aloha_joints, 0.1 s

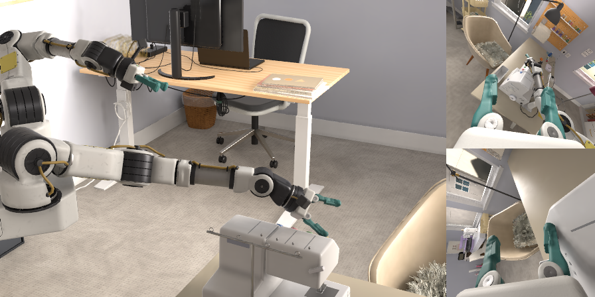R joints -24 112 -104 48 -72 -23 -124, 759 -266 287, 80 -38 -47, -60 -45 -66, 72. L joints 98 70 119 146 85 -28 59, 420 101 563, 77 -51 -38, -44 -86 26, 72. Torso joints 809. Camera 87 -1497 1027, 28 88 -37, 95 -31 -1
[1.714, 1.226, 2.070, 2.542, 1.487, -0.483, 1.032, 1.00, -0.420, 1.960, -1.807, 0.830, -1.253, -0.397, -2.159, 1.00, 0.809]

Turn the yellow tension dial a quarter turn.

[1.713, 1.226, 2.069, 2.541, 1.488, -0.483, 1.031, 1.00, -0.418, 1.960, -1.807, 0.825, -1.255, -0.396, -2.153, 1.00, 0.809]
